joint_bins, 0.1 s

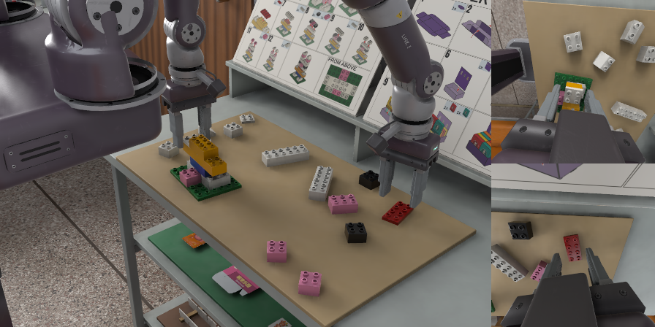R joints 9 74 17 54 0 35 -22, 552 -267 55, 0 0 -100, 23 -97 0, 48. L joints -16 38 47 93 3 2 96, 356 105 84, 0 0 -100, 99 -13 0, 49. Torso joints 830. Base. Camera -222 -811 639, 53 68 -50, 79 -62 -1

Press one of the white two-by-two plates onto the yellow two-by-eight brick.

128 128 128 128 128 128 128 131 128 128 128 128 128 128 128 132 128 128 128 128
